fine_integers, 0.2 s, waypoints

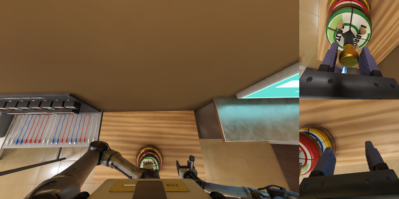R 55 -220 1110, 38 0 -92, 0 -100 0, 64. L 40 1 1194, 0 0 -100, 98 17 0, 46. Base. Head 0 69. Camera 216 0 1878, 36 0 -93, 0 -100 0
5467,-22010,111040,-30793,-35,-6121,6375,4030,75,119363,-20199,-24052,-38,4570,0,0,0,-12,12000

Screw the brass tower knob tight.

5465,-22027,111057,-30793,-36,-6121,6375,4046,96,119377,-14023,-28098,-35,4569,-1,-6,1,-34,12002
